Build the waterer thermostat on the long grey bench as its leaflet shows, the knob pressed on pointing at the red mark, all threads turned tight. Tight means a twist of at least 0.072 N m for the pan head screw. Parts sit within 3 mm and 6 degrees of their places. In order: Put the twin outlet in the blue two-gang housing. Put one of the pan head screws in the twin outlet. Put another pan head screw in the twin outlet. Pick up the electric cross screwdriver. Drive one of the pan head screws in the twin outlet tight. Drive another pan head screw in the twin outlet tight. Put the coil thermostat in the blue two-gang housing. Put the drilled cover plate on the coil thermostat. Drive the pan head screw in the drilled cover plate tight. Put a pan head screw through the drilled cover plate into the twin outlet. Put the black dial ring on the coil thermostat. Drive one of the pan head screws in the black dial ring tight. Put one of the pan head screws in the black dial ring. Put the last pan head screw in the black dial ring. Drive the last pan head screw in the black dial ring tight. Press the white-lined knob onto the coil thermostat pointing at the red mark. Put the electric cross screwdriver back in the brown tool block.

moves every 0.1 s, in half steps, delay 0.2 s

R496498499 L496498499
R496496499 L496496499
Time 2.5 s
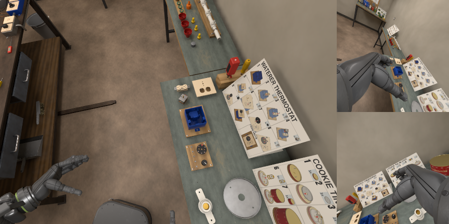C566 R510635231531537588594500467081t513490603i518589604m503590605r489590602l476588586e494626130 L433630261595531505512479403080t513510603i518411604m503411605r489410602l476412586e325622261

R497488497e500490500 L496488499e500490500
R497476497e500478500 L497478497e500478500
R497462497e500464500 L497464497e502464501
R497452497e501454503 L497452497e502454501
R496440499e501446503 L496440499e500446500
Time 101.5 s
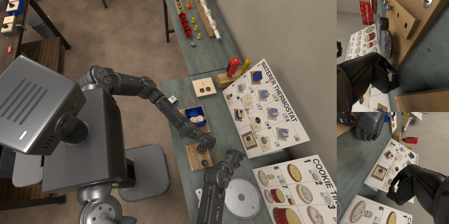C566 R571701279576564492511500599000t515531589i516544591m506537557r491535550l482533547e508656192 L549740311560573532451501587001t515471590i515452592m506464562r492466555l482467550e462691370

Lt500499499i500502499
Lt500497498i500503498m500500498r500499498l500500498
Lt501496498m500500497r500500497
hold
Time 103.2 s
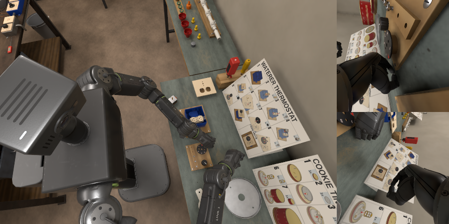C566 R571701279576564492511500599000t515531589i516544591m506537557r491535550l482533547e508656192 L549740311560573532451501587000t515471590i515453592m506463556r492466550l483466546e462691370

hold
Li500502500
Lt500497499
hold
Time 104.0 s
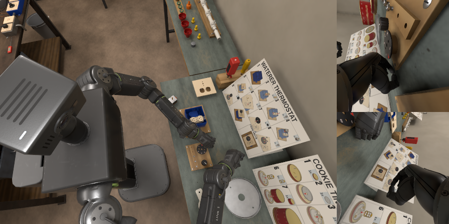C566 R570701279576564492511500599000t515531589i516544591m506537557r491535550l482533547e508656192 L549740311560573532451501587000t514471590i515453592m506463556r492465550l483466546e462691370

L499496502
L499490502
L499486502
L497482501
L497478501e508488509
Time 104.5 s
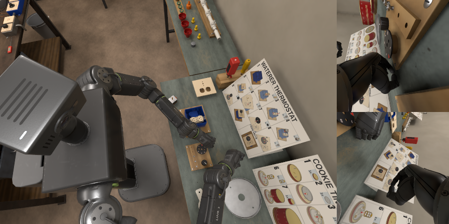C566 R571701279576564492511500599000t515531589i516544591m506537557r491535550l482533547e508656192 L549740312559573533451501587000t514470590i515453592m506463556r492465550l483466546e462690370

L497476501497500503500e513484513
L499478502494500511500
L499482502490500518500
L502484501486500523500
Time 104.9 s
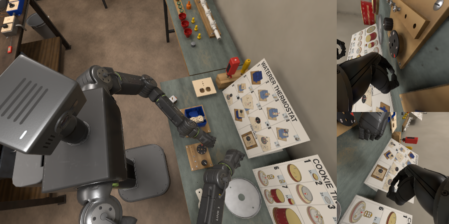C566 R571701279576564492511500599000t515531589i516544591m506537557r491535550l482533547e508656192 L549737312559574532451501587000t514470590i515453593m506463556r492465550l483466546e463689372

L500484500485500527500
L499484502485500527500
L499484502485500529500
L501484503485500529500
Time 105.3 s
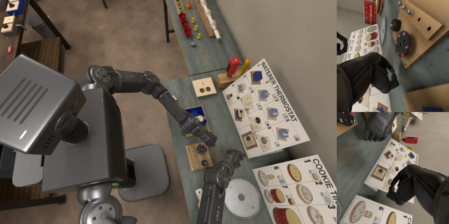C566 R571701279576564492511500599000t515531589i516544591m506537557r491535550l482533547e508656192 L549735312552580528451501587000t514470590i515453593m506463556r492465550l483466546e467685374

L501486503486500525500
L499488502489500522500
L499492502491500514500
L498494499
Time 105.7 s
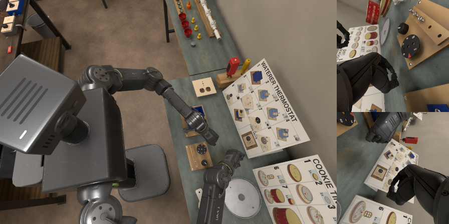C566 R571701279576564492511500599000t515531589i516544591m506537557r491535550l482533547e508656192 L549733312538590521451501587000t514469590i515453593m506463556r492465550l483466546e471680376

hold
L498498499499500502500
hold
hold
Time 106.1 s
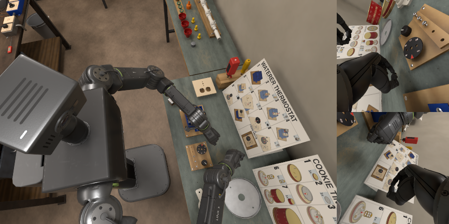C566 R571701279576564492511500599000t515531589i516544591m506537557r491535550l482533547e508656192 L549732312532593517450501587000t514469590i515453593m506463556r492465550l483466546e473679377

L497498501
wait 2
L497494501495500503500
L499490504492498506500
L500482506486494510500
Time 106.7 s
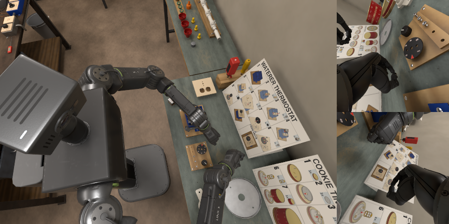C566 R571701279576564492511500599000t515531589i516544591m506537557r491535550l482533547e508656192 L549732312531593518450500587000t514469590i515453593m506463556r492465550l483466546e473678377

L501476509483492513500
L503472509478490516500
L503470509477490518500
L503470509476490517500
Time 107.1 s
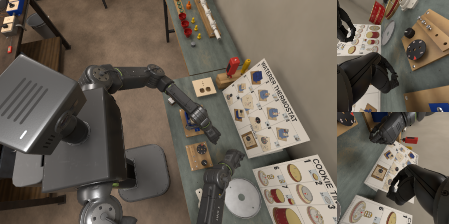C566 R571701279576564492511500599000t515531589i516544591m506537557r491535550l482533547e508656192 L549730312526596512448503586000t514469590i515453592m506463556r492465550l483466546e473677378

L503470509476490517500
L503470511476490517500l500501500
L502472513477490518500
L501472515477492518500
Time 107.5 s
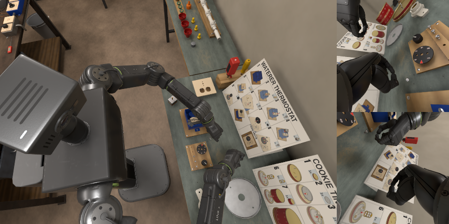C566 R571701279576564492511500599000t515531589i516544591m506537557r491535550l482533547e508656192 L550725313517599501443509582000t515468589i515454592m506463556r492465550l483466546e474675380

L501470515477492518500l500500501
L501470515476490517500l500500501
L503472518476490517500
L500474519476490517500
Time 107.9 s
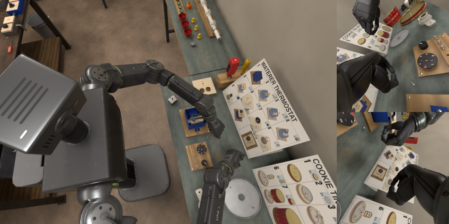C566 R571701280576564492511500599000t515531589i516544591m506537557r491535550l482533547e508656192 L550721315507599489438513578000t515468589i516454592m506463556r492466550l482467547e474674382

L500474521477490518500
L496476524477490518500
L493476529480492517500
L489480534481492515500
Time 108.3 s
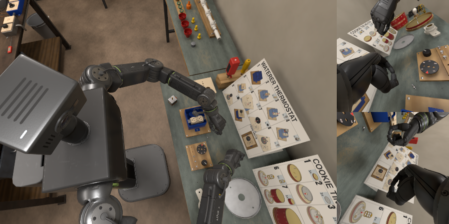C566 R571701280576564492511500599000t515531589i516544591m506537557r491535550l482533547e508656192 L550717317498597476432516572000t515468589i516454592m506463556r492466550l482467547e473673383

L488484538484494512500
L488488532486494510500
L490490524
L493494515494498504500
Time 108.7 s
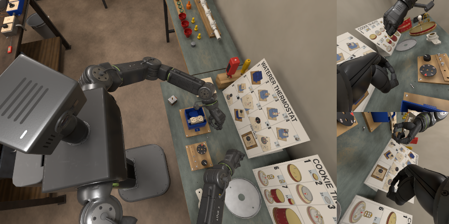C566 R571701280576564492511500599000t515531589i516544591m506537557r491535550l482533547e508656192 L549713322491594466428518567000t515468589i516454592m506463556r492466550l482467547e471672386

hold
L497498501
hold
hold
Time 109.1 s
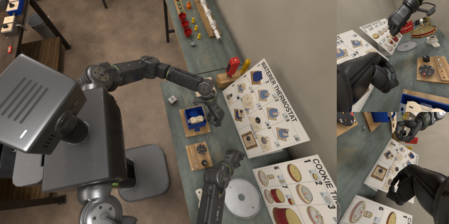C566 R571701280576564492511500599000t515531589i516544591m506537557r491535550l482533547e508656192 L548712325489592462426518565000t515468589i516454592m506463556r492466550l482467547e469672387

hold
hold
L497498497
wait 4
R492502506503506505500t500495501i499509501m500500505r500499505l500501503 L499496508507500498500t500506502i499493500m499501505r500501504l500500502
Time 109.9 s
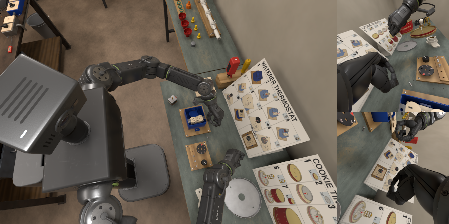C566 R571701280576564492511500599000t515531589i516544591m506537557r491535550l482533547e508656192 L548712325489592462426518565000t515468589i516454592m506463556r492466550l482467547e469672387

R486504512507512511500t499493501i498511501 L501490517513502494500t500509502i499491500e505482512
R476508522513520517500i499510501 L503482530523504488500t500508501
R471512531518528523500l501500501 L504476541530504486500m500500502r500500502l500500501
R466516535521532526500e507530536 L502474547535506484500
R465516537521534528500 L503472549537506482500
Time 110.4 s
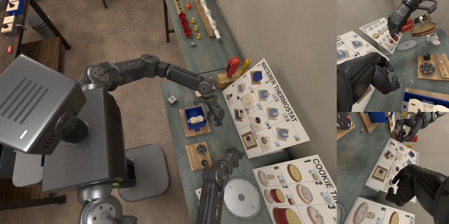C566 R569701281573568490516497599007t515526590i515553592m506536562r491534555l482533550e509657194 L549711327491594467427516567007t515475591i515446592m505464561r492467554l482467549e469670389

R462516538521534528500 L505472550537506482500
R462516538521534528500 L506472548537506482500
R465516537522536528500 L504474545535506484500
R465516537522536528500 L502478540531504487500
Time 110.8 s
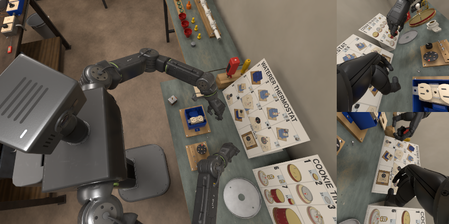C566 R564705287560579486535490593009t514525590i515555592m506537562r491534555l482533550e510662199 L550708335499599486431510571009t515476590i515445592m505464562r492466555l482467550e469665393

R465516537522536528500 L501482530525504489500
R463516536521534528500 L502486521517502493500
R466518535521534528500 L500492513510502495500
R466520535522534528500
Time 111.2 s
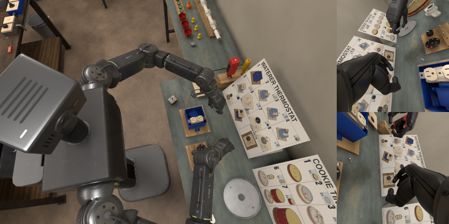C566 R558708293544589487554486583009t514525590i515555592m506537562r491534555l482533550e509668206 L551704343507600503433502574009t515476590i515445592m505464562r492466555l482467550e469661396

R469524536522534528500 L497498501
R471530539522534528500
R478542543521534528500
R481554546520536529500
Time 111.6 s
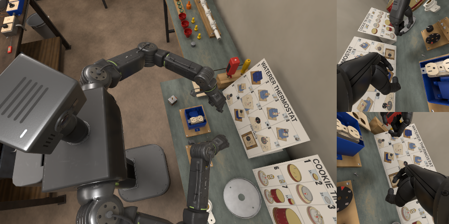C566 R552711299527596491571487569009t514525590i515555592m506537562r491534555l482533550e508674212 L551703345509599508434501575009t515476590i515445592m505464562r492466555l482467550e468660396

R486562550522534528500e484536558
R489566549522534528500
R490566545521532526500
R490564537518528523500 L499498497
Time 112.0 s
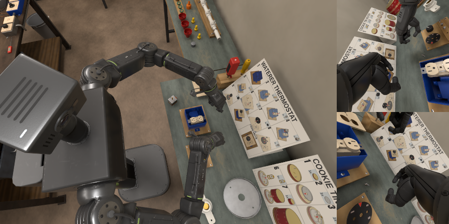C566 R549718305512599498583492555009t514525590i515555592m506537562r491534555l482533550e505681221 L551703345509599508434500575009t515476590i515445592m505464562r492466555l482467550e468660397

R492556525512520514500
R495548515
R498542506
R497538501500502500500
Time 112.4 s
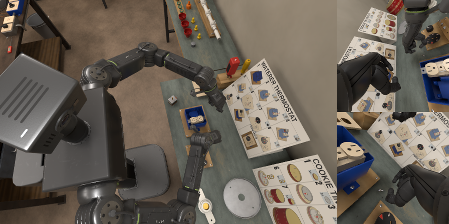C566 R547730313497600509592499538009t514525590i515555592m506537562r491534555l482533550e502686228 L551703345509599508434501575009t515476590i515445592m505464562r492466555l482467550e469660396

R498530499
R499520497
R499512497
hold
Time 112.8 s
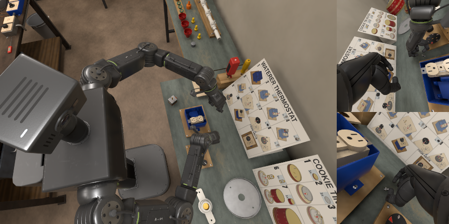C566 R547736315496599509593500536009t514525590i515555592m506537562r491534555l482533550e500687230 L551703345509599508434501575009t515476590i515445592m505464562r492466555l482467550e469660396

hold
hold
hold
hold
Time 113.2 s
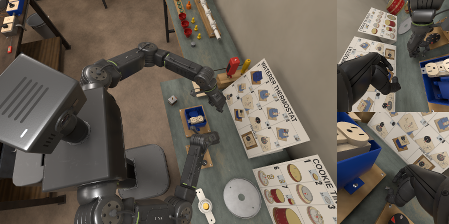C566 R547738314496599509593500536009t514525590i515555592m506537562r491534555l482533550e499688231 L551703345509599508434501575009t515476590i515445592m505464562r492466555l482467550e469660396

hold
R499498497
R499498496
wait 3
R498500499
R498504499
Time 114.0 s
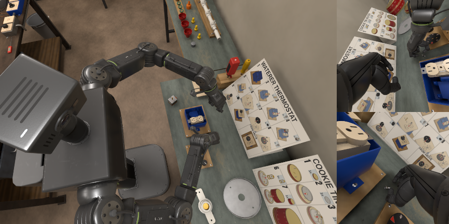C566 R547738314496599509593500536009t514525590i515555592m506537562r491534555l482533550e499688230 L551703345509599508434501575009t515476590i515445592m505464562r492466555l482467550e469660396

R498510499
R499514497
R499514497
R499512497
R498510499
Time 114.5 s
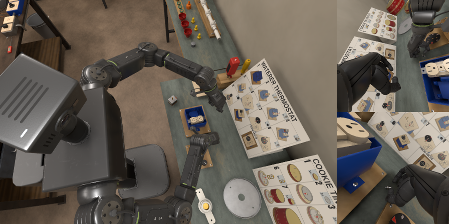C566 R547739314496599509593500536009t514525590i515555592m506537562r491534555l482533550e499688231 L551703345509599508434501575009t515476590i515445592m505464562r492466555l482467550e469660396

R498508499
hold
hold
hold
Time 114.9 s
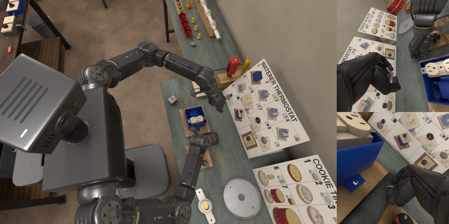C566 R547741314496599509593500536009t514525590i515555592m506537562r491534555l482533550e498689231 L551703345509599508434501575009t515476590i515445592m505464562r492466555l482467550e469660396

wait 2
Rt500505500i500495500
hold
Ri500495500
Ri501495500
R499500497i500495500
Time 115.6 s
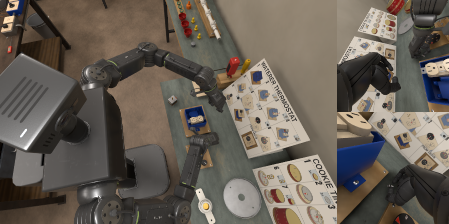C566 R547742314496600509593500536004t515527590i515552591m506537562r491534555l482533550e498689231 L551703345509599508434501575009t515476590i515445592m505464562r492466555l482467550e469660396

hold
Rt499502500i500496500
Rt499503500i500496500
Rt499504500
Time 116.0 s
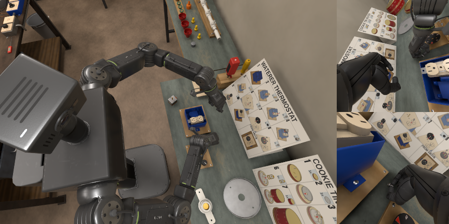C566 R547742314496600509593500536000t515530590i516546591m506537562r491534555l482533550e498689231 L551703345509599508434501575009t515476590i515445592m505464562r492466555l482467550e469660396

Rt500501500i500500501
Rt500501499i500498499
Rt500503498i501496497m500500497r500500498l500500498
hold
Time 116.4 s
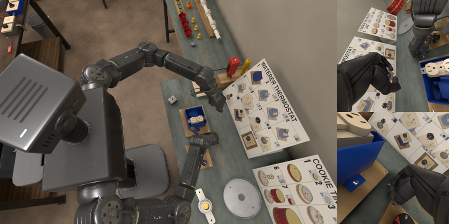C566 R547741314496599509593500536000t515532591i516544592m506537562r491534555l482533550e498689231 L551703345509599508434501575009t515476590i515445592m505464562r492466555l482467550e469660396

Ri501496498r500500497
R499500497m500500497l501500498
Rr500500498
Rt500502499m500500497r500500498l500500498
